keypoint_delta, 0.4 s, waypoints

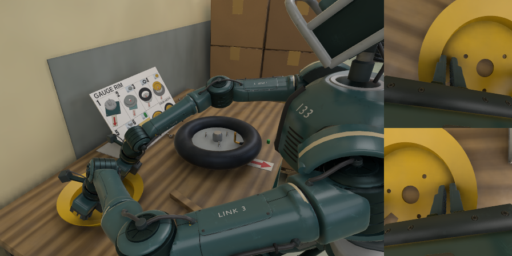R -265 560 668, -45 88 16, 31 -2 95, 9. L -321 560 512, -45 88 14, 34 2 94, 9. Base. Camera 584, -1 48 88, 100 2 0

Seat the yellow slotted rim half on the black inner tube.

R508453510499500503503498511 L504452487500501499498500490 B500500500
